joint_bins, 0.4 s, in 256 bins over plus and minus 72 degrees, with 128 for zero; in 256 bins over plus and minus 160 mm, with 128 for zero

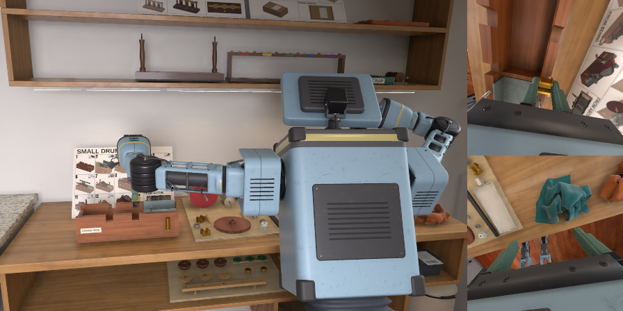R joints 139 49 -84 119 -63 103 -106, 381 -204 280, 0 0 -100, 0 -100 0, 110. L joints 114 84 -83 75 88 -96 -93, 419 658 128, 0 1 -100, 100 10 0, 25. Torso joints 428. Base. Camera -1065 449 654, 96 -11 -24, -11 -99 2

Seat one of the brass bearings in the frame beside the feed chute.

128 128 128 128 128 128 128 255 126 128 127 127 129 130 128 0 128 128 128 128
